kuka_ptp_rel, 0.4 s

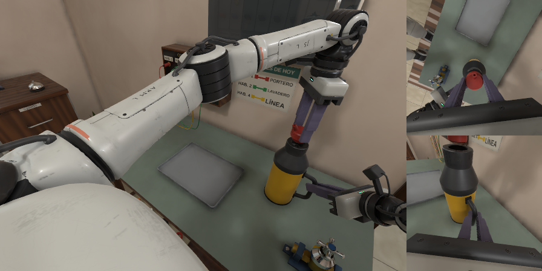R joints 65 11 -78 61 -95 34 -26, 637 106 113, 37 70 -61, 88 -47 0, 14. L joints 99 16 -84 41 -91 102 160, 621 196 289, -1 0 -100, 72 69 0, 50. Torso joints 396. Base. Head 48 37. Camera 128 65 599, 53 59 -60, 74 -67 0

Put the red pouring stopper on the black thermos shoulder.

R: GRIP(0.0)
L: PTP_REL {A1 -0.54, A2 -0.22, A3 -0.12, A4 0.00, A5 -0.13, A6 -0.58, A7 0.18}
L: GRIP(40.1)
